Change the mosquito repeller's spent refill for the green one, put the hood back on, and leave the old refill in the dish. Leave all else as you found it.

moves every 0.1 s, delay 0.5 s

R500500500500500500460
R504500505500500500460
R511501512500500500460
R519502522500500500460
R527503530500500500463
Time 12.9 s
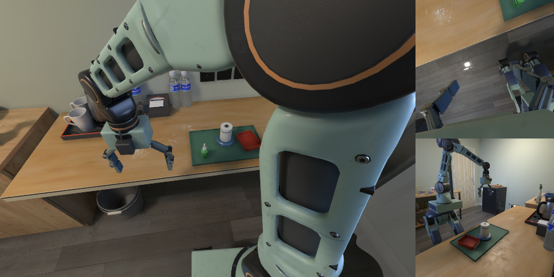C546 R455612322500600501600500507138e520506275

R533504536
R535504538
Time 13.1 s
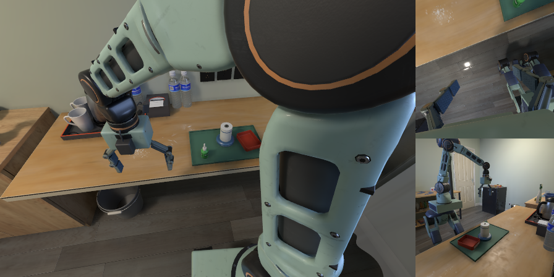C546 R456612323500600501600500507128e520506276

R535503540
R535503540
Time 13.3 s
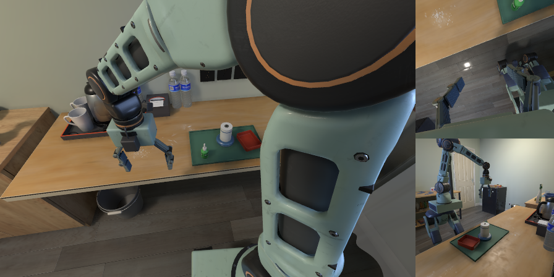C546 R460613328500600501600500507101e521506276

R534504538
R535504539
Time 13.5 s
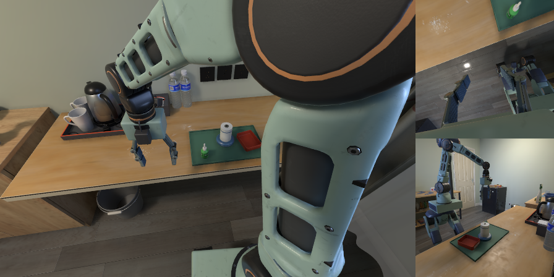C546 R467614335500600500600500507078e522506278

R535504539
R534503538
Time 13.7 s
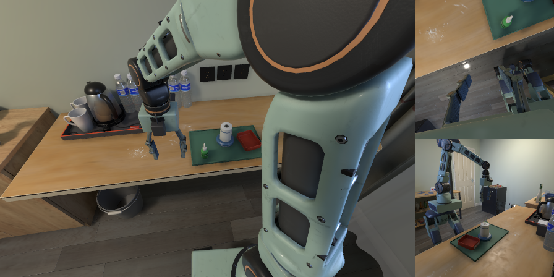C546 R474614344500600500600500507078e523507281

R534503538
R534504539
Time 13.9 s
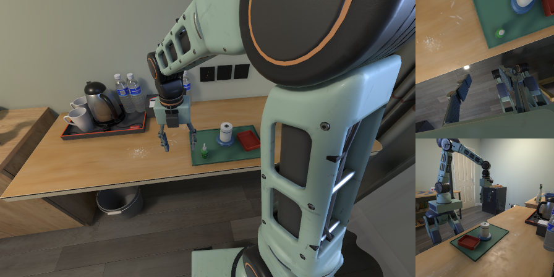C546 R482615352500600500600500507078e523508285

R535504539500500500500
R535504538
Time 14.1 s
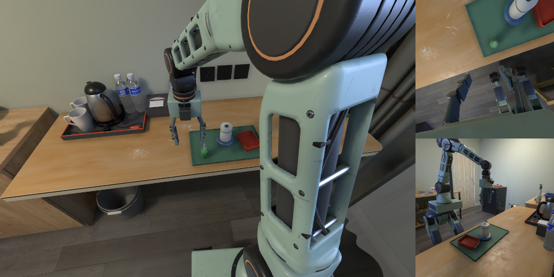C546 R491616363500600500600500507078e524509290

R535504539
R534504539
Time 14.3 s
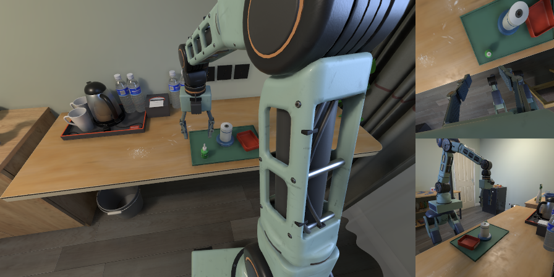C546 R499617371500600500600500507078e526511295

R531505535
R527507531
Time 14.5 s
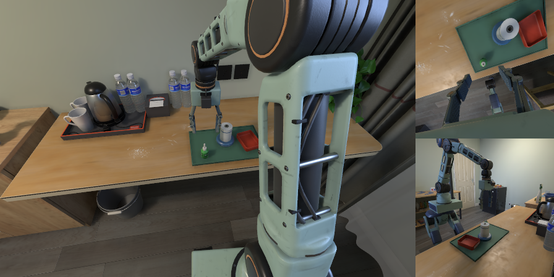C546 R504617378500600500600500507078e527514300

R519510521
R509513510
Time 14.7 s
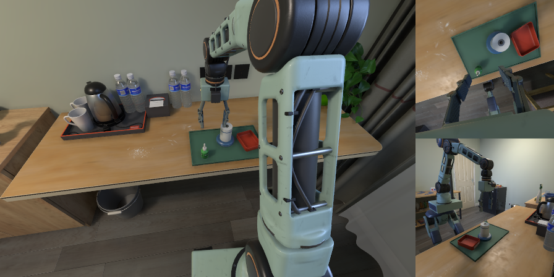C546 R512618386500600499600500507078e529518307

R503511504
R500505501
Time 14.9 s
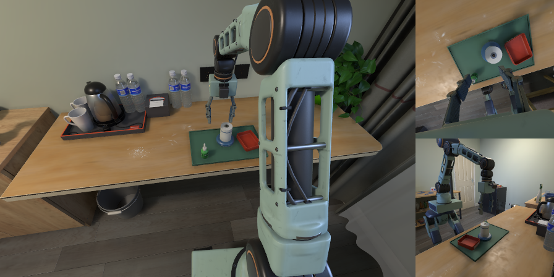C546 R519619394500600499600500507078e531522312

hold
hold
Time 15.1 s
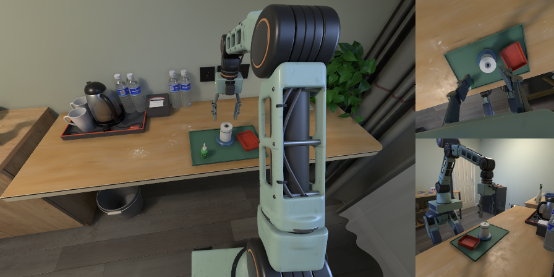C546 R523621399500600499600500507078e533525317

R500502500
R500510498
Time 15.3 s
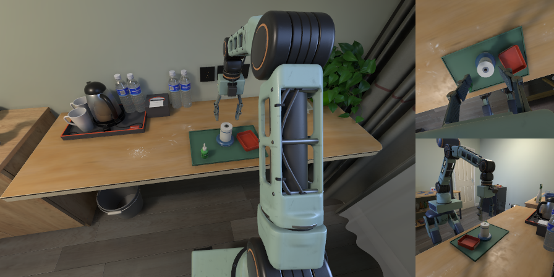C546 R524624400500600500600500507078e533526318

R501520496
R501528497
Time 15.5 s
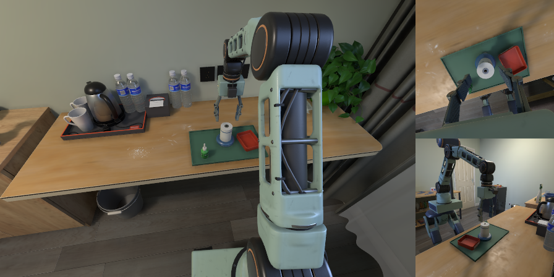C546 R524624400500600500600500507078e533526318

R501531498
R501527499
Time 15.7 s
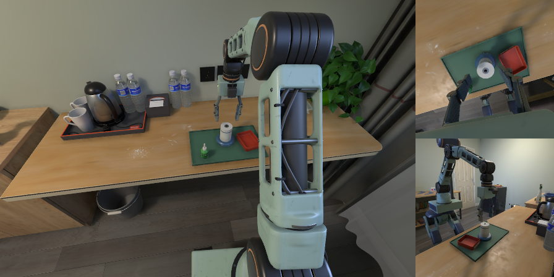C546 R524624400500600500600500507078e533526318

R500520500
R500510500
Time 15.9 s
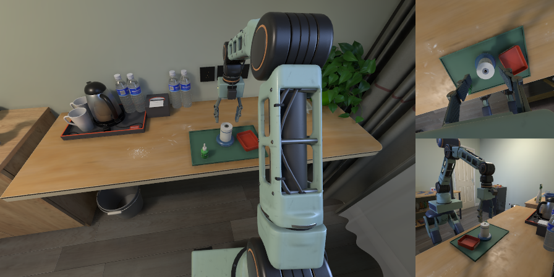C546 R524628400500600500600500507078e533527319

hold
hold
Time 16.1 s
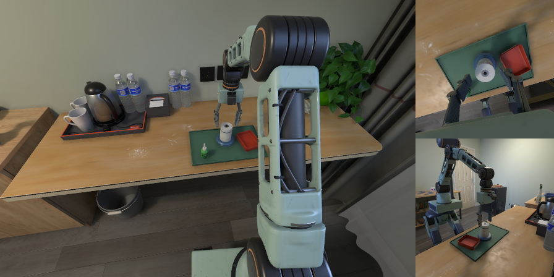C546 R525635399500600500600500507078e533529320

hold
R500500500500500500475
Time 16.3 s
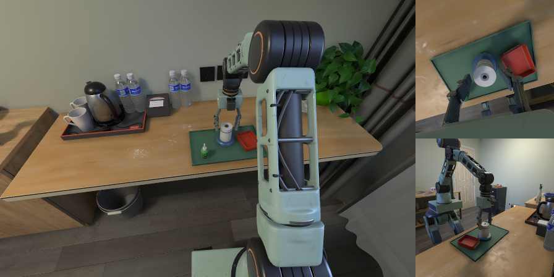C546 R525640399500600500600500507078e533530322

hold
hold
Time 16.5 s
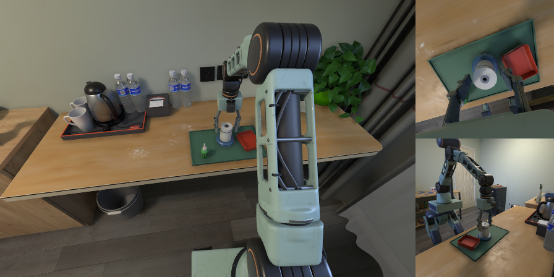C546 R525640399500600500600500507078e533530322

hold
hold
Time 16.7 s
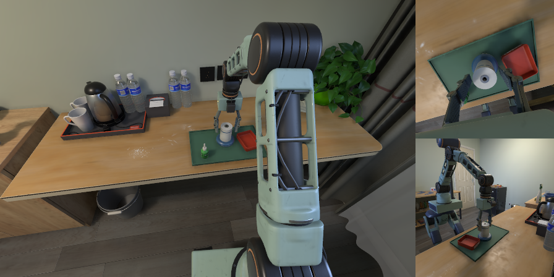C546 R525640399500600500600500507078e533530322

hold
R500499500
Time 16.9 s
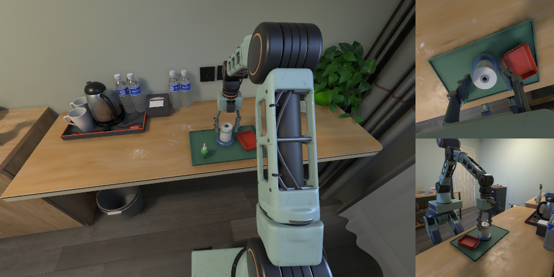C546 R525640399500600500600500507069e533530322

R500491500
R500481501
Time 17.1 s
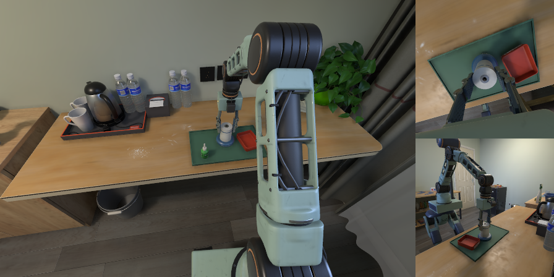C546 R525640399500600500600500507055e533530322

R500467500
R500457500
R500449501
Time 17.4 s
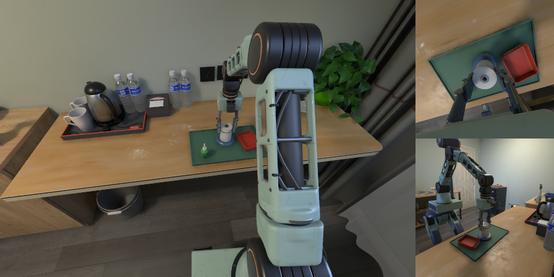C546 R525640399500600500600500507055e533530322

R498450501
R490461504
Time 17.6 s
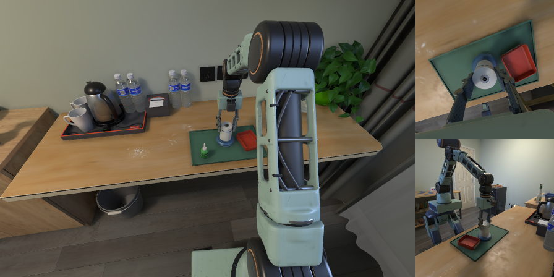C546 R525636399500600500600500507055e533529321

R480475506
R469498510
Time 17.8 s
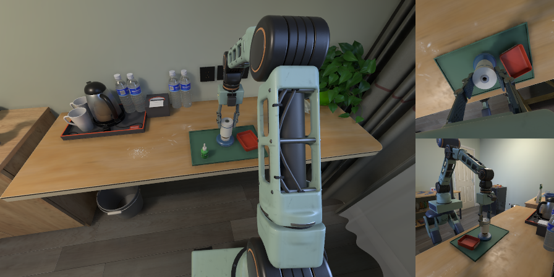C546 R525627399500600500600500507055e533526318

R463518512
R463535512
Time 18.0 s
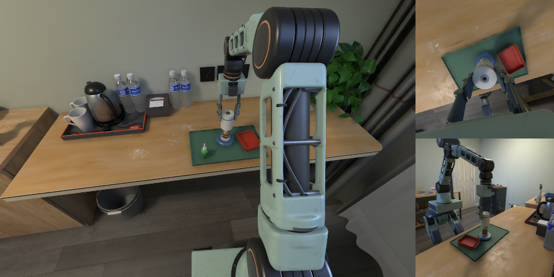C546 R525616399500600500600500507055e533524315

R469543510
R477548507
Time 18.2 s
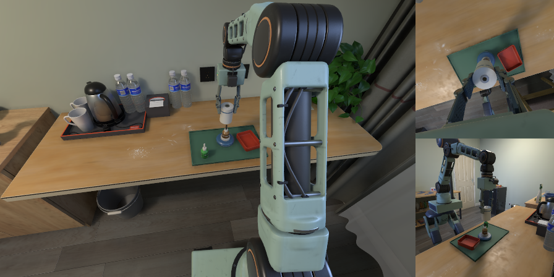C546 R521610400500600500600500507055e531524315

R486547504
R494538502
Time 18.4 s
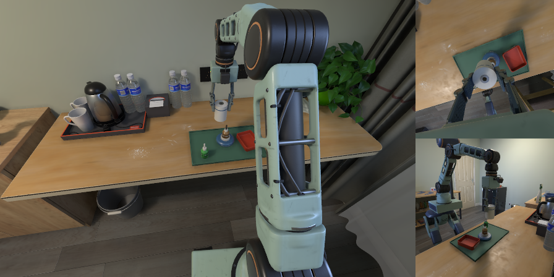C546 R513613403500600500600500507055e528527319

R499526501
R500512500
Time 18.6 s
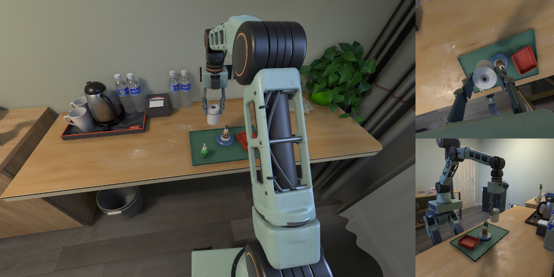C546 R506623405500600499600500507055e525532323

hold
hold
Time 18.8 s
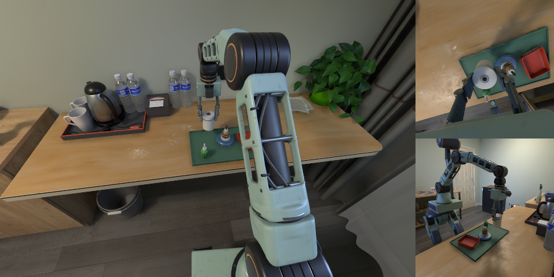C546 R502633406500600499600500507055e523536326

hold
R500500500
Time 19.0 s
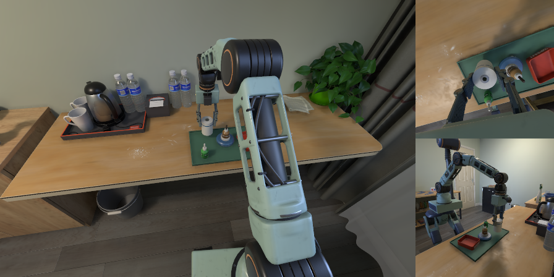C546 R502639406500600500600500507055e522538328

R500504500
R500510500
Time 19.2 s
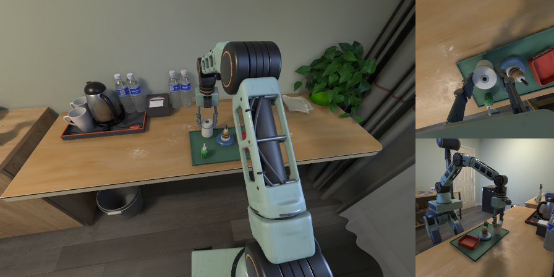C546 R502640406500600500600500507055e522538328

R500513500
R500511500
R500507500
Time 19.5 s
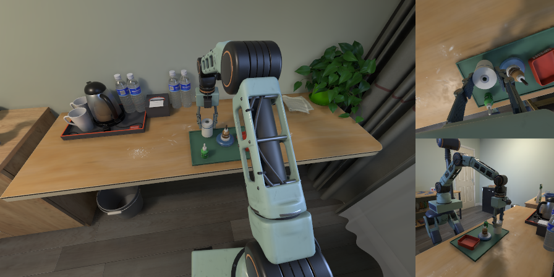C546 R502640406500600500600500507055e522538328

hold
hold
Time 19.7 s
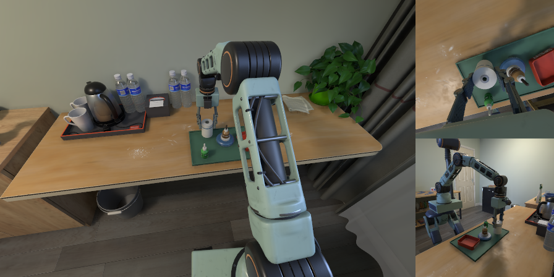C546 R502642406500600500600500507055e522539328

R500500500500500500523
hold
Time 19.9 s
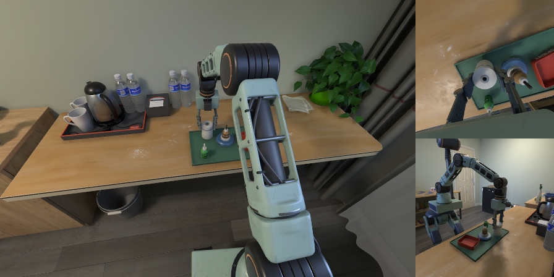C546 R502645406500600500600500507055e522540329

hold
hold
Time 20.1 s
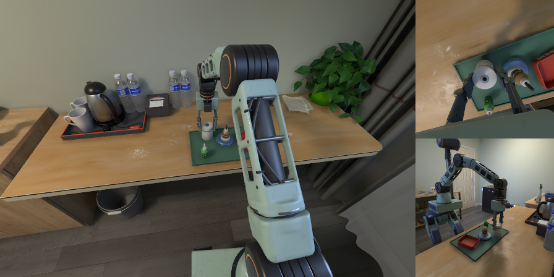C546 R502645407500600500600500507055e522540329

hold
hold
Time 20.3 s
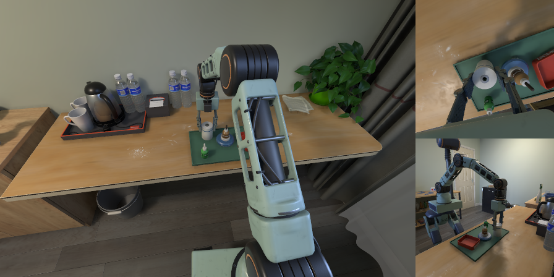C546 R502645406500600500600500507055e522540329

R500499500
R500491500
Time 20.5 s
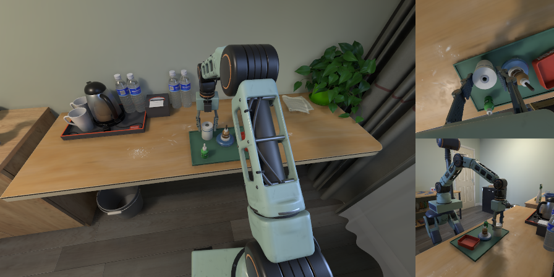C546 R502645406500600500600500507074e522540329

R500480500
R503470499
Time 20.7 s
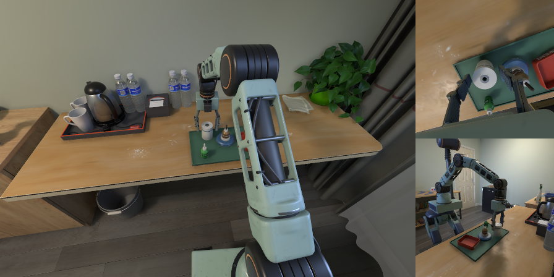C546 R502645406500600500600500507078e522540329

R508467498
R521470494
R533478489500500500478
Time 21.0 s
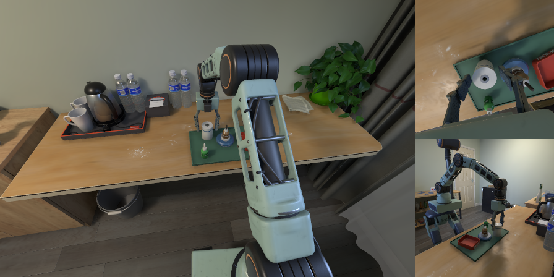C546 R502644406500600500600500507078e522539329

R540486487
R539493487
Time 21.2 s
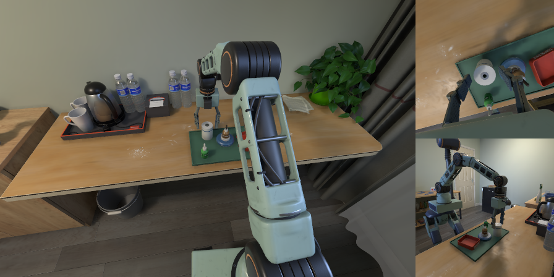C546 R502638406500600500600500507078e523537327

R531499490
R522500493
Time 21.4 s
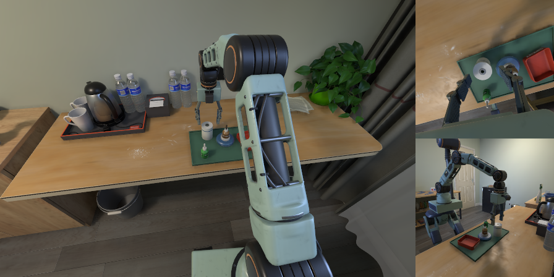C546 R506631405500600500600500507078e525533324

R511500497
hold
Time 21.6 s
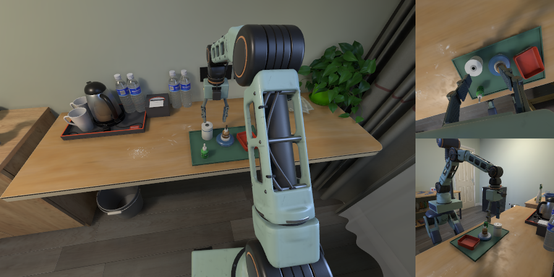C546 R515627402500600501600500507071e529529321

hold
hold
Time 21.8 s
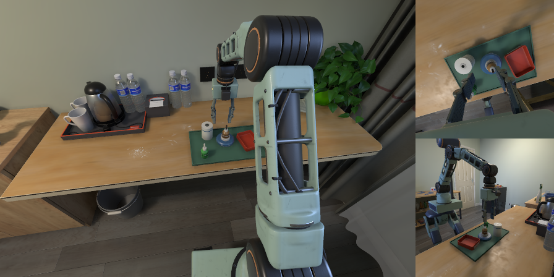C546 R522627400499600501600500507056e532527318

R500512500
R500524500
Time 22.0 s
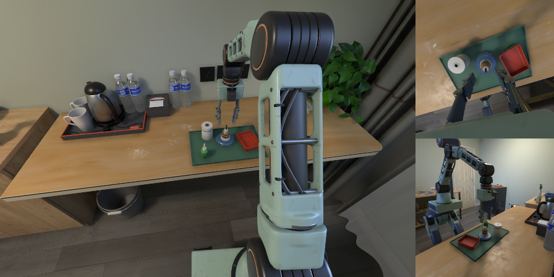C546 R525627399499600501600500507056e533526318

R500533500
R500535499
R500530499
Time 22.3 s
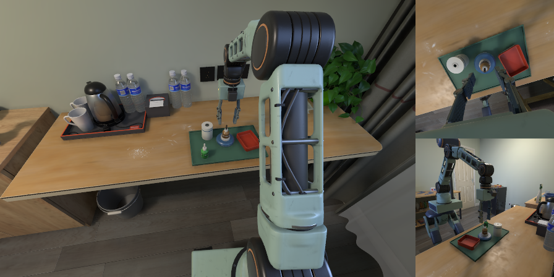C546 R525627399500600500600500507056e533526318

R500522500
R500511500
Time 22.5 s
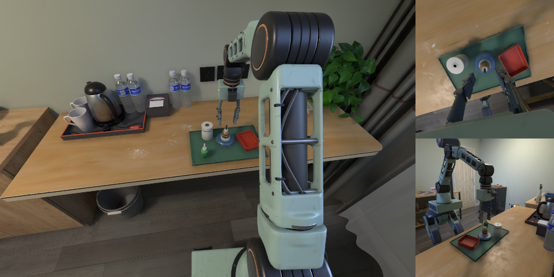C546 R525630399500600500600500507056e533528319

hold
hold
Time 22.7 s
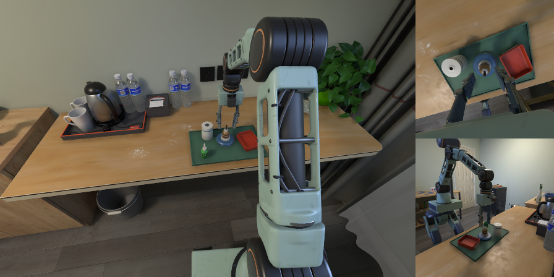C546 R525638399500600500600500507056e533530322

R500500500
hold
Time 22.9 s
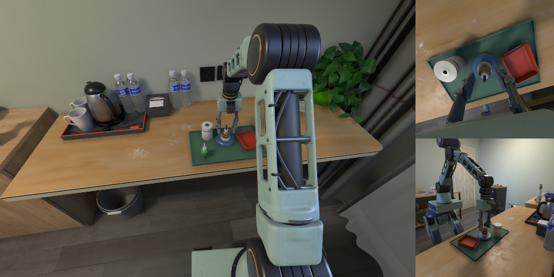C546 R525644399500600500600500507056e533532324

R500500500500500500475
hold
